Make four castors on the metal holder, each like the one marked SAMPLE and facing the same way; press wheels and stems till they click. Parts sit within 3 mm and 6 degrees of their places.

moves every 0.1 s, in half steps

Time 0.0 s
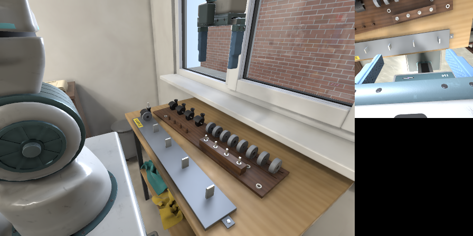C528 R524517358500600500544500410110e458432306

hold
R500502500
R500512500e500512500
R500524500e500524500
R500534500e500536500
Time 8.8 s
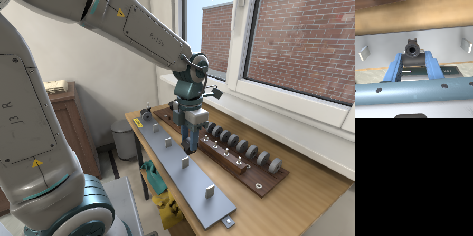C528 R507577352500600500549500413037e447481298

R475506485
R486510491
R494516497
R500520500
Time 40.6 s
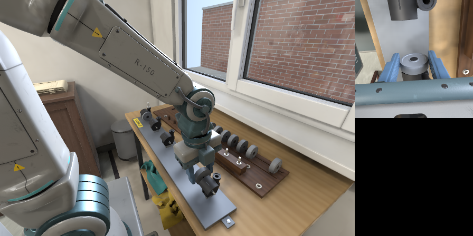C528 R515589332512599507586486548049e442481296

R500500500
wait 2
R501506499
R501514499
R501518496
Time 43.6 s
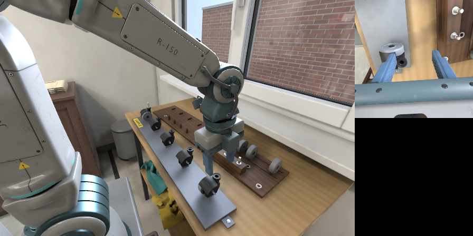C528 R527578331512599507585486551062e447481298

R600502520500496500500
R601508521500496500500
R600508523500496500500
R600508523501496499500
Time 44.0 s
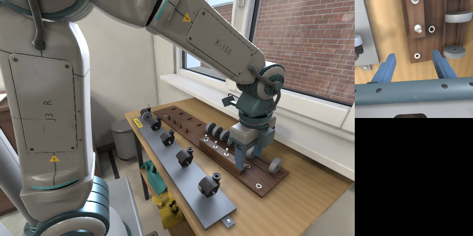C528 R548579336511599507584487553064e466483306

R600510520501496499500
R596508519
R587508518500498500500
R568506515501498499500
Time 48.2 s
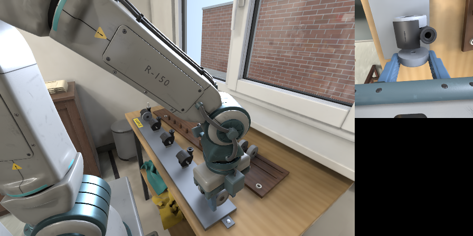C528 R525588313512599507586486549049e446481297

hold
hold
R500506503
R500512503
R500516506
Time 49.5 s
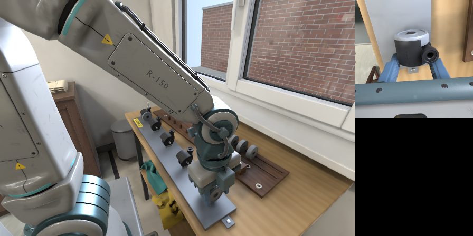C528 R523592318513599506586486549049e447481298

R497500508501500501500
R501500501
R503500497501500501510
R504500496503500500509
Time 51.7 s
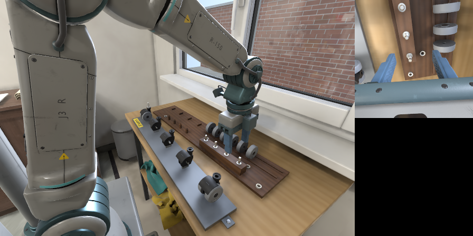C528 R546579355511599507583487554064e470484310

R552514586501496499500
R541510566
R526506541
R512502519
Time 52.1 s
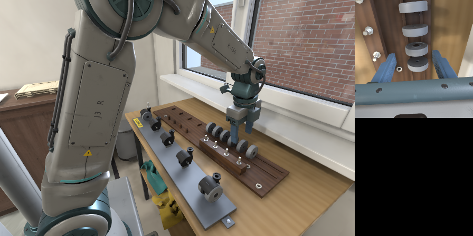C528 R554581368511599508582487555064e482488317

hold
hold
hold
hold
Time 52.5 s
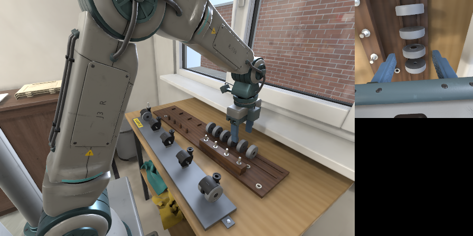C528 R555581370511599508582486555064e482489318

R504528501
R506554503
R507558504
R503544503500498500500
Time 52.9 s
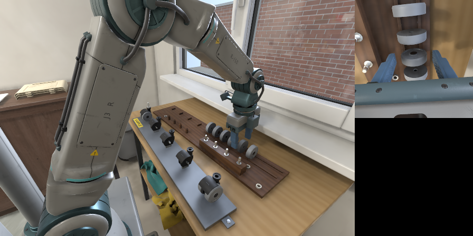C528 R555588370511599508582486555064e486491320

R503528503
R503518500500500500500
hold
hold
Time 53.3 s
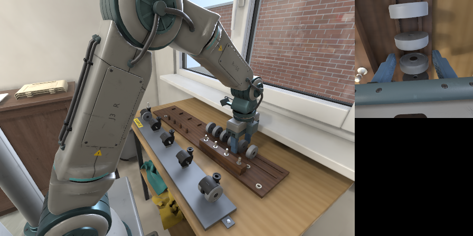C528 R556594370511599508582486556064e488492321

R500500500500500500472
hold
hold
hold
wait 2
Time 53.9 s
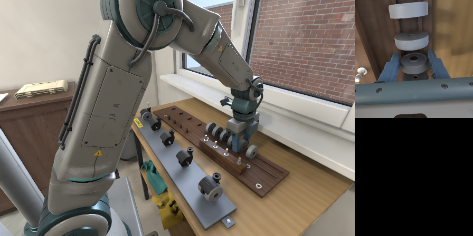C528 R556594370511599508582486556049e488492321

R500482500
R496462499
R475444497500502500500
R451440492
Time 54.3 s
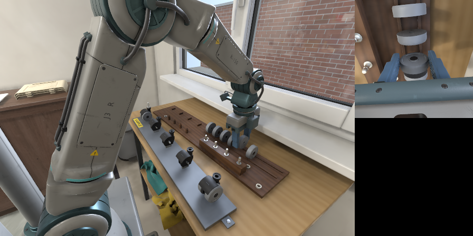C528 R554587370511599508582486555049e484490319

R425446489500502500500
R410458484500504500500
R403468483
R403472483499502501500
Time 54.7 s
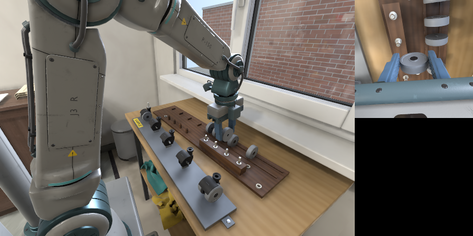C528 R537578367512599508583485554049e468483311

R403474483499504501500
R403472483
R400474483
R403480483500504503500
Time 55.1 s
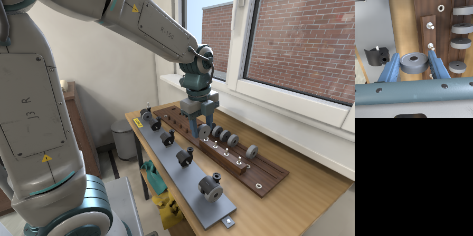C528 R516572363513599507584485552049e450481302

R408506483
R420534486500504500500
R448564492500504500500
R475578497
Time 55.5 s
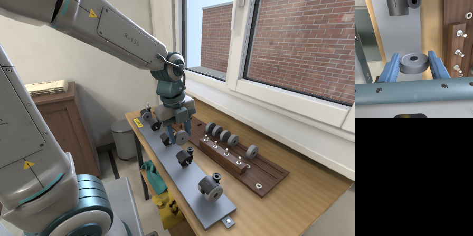C528 R500578360513599507586485549049e441481296

R493568498
R499544499500502500500
R500520500
hold
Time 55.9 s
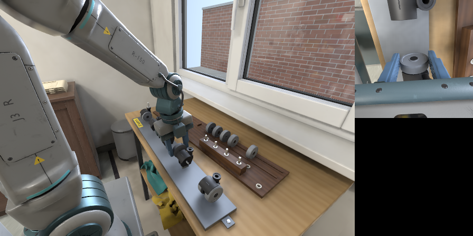C528 R499589360512599507587486548049e445481300

hold
hold
R501506499
R501512496
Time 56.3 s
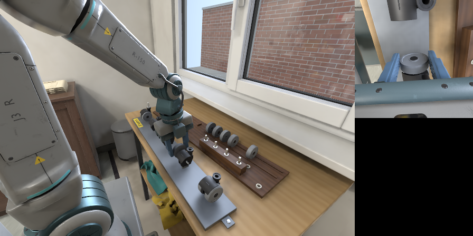C528 R499589359512599507586486548049e446481300

R503516494
R503514494
R504510493
R504504490
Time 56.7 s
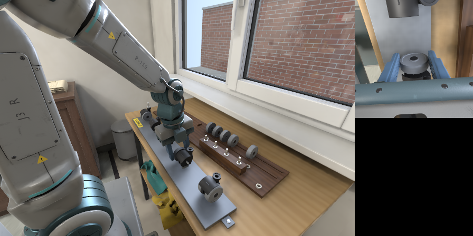C528 R500592358512599507586486548049e447481301

R507500487
R509500483
R510500482
R509500480
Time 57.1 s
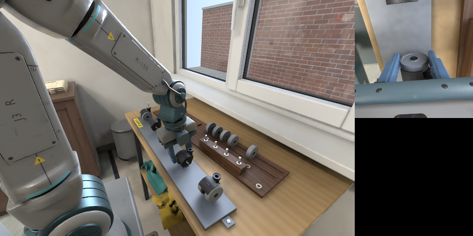C528 R501592356512599507586486548049e446481300

R507498487
R503498492
R500500497
R497500503497500500510
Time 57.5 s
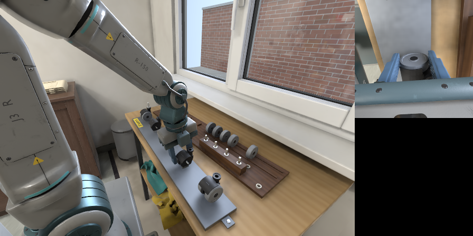C528 R502592355512599507586486548049e446481300

R499500504497500500509
R499498504
hold
hold
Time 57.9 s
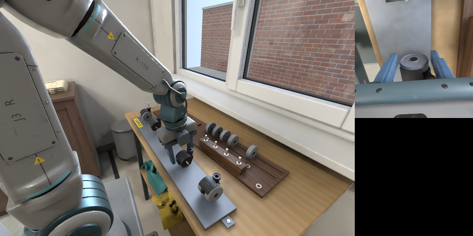C528 R502592355512599506587486548058e446481300

hold
R497490503
R496474504
R503444503500498500500
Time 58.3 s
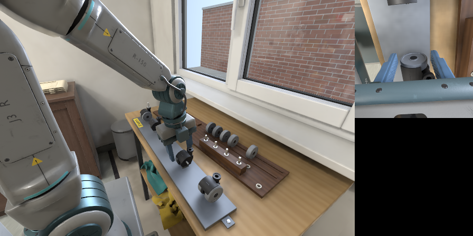C528 R501588356512599506586486548058e445481299

R518422502500496500500
R551428501500496500500
R581450503500496500506
R602482502500496500500
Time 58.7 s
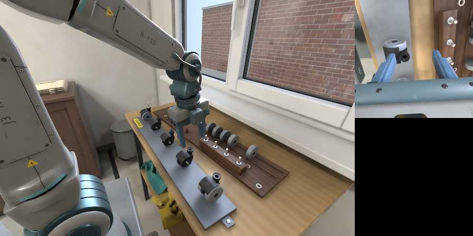C528 R513575357512599507585486551064e445481298

R607504502500496500500
R610516502500496500500
R612516503
R610516502501496499500
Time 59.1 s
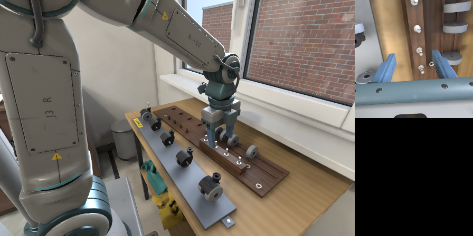C528 R536578358511599507584487553064e461482307

R609516503
R606516503500498500500
R600514503499498499500
R576512501
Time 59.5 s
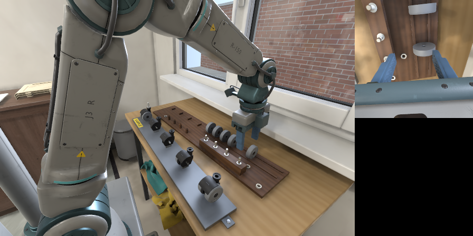C528 R555581358511599507583487555064e479487314

R548506501501498499500
R523502500
hold
hold
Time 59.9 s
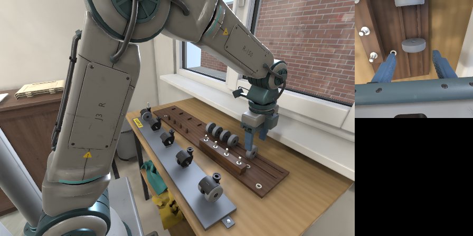C528 R562581359511599508582486556064e484489316

hold
hold
R503526503
R506552506
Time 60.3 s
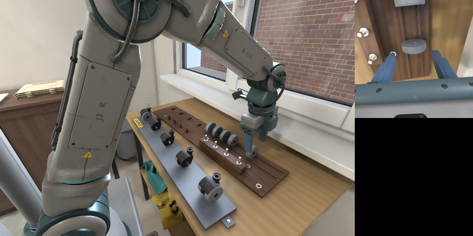C528 R562585359511599508582486556064e485489316

R507558507
R506542503
R503528500
R501518501
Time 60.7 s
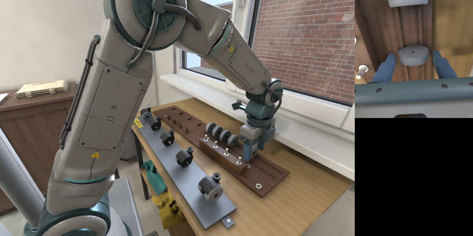C528 R563593360511599508582486556064e489492318

hold
R500502500
R501500499500500500472
hold
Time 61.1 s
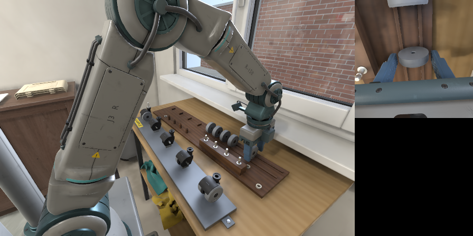C528 R563594360511599508582486556049e490492318

hold
hold
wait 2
R500482500
R493462498
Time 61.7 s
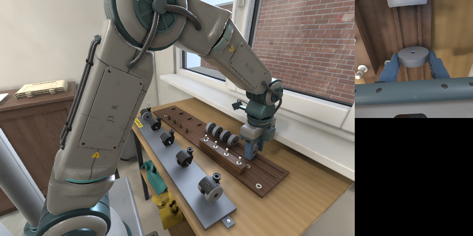C528 R563593360511599508582486556049e489492318

R468442490500502500500
R439436481500504500500
R416444473500504500500
R402464467500504500500
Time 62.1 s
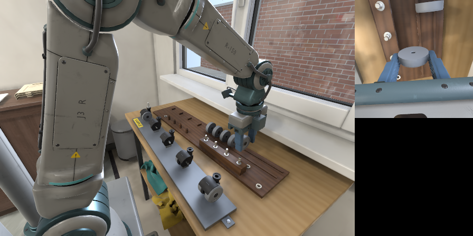C528 R550580355512599508583486554049e476486312

R394486466500504500500
R392502466499504501500
R392514466499504501500
R393518464499504501500
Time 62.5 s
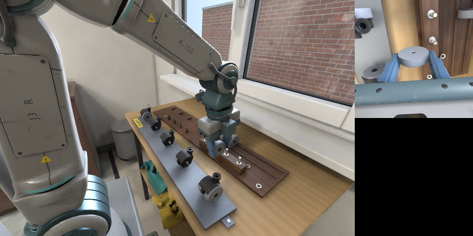C528 R528581347513599507585485551049e456481304

R396526464500504503500
R406534469500504503500
R431534478
R459528487500502500500
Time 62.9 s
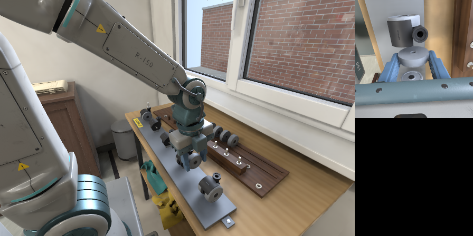C528 R512586341512599507586486549049e442481297

R483516494
hold
R500500500
hold
R500502500
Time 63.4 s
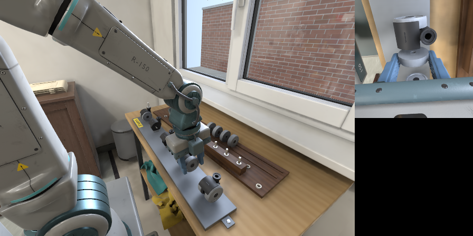C528 R509588341512599507586486549049e442481296

R500508503
R500514503
R500516503
R499516504
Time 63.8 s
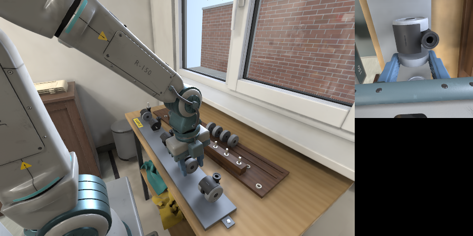C528 R509591341512599507586486549049e443481297

R498510507
R496504510
R493498513
R491498517
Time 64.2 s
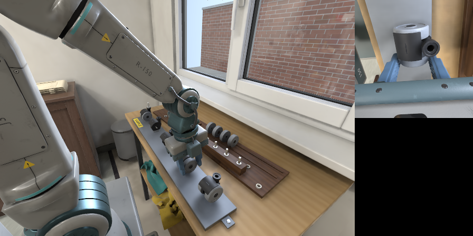C528 R508592344512599507586486548049e444481298

R491500520
R490500518
R493500513
R496500507
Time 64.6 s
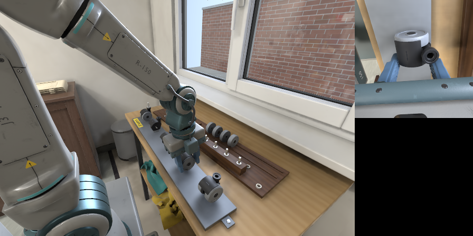C528 R507592346513599506587486548049e445481298

R500500500501500501500
R501500496501500501510
R503500494501500501509
hold
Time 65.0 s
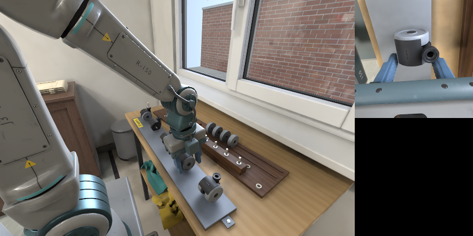C528 R507592345512599507586486548058e445481298

R501500499500500500500
hold
hold
R499490496
R500474494
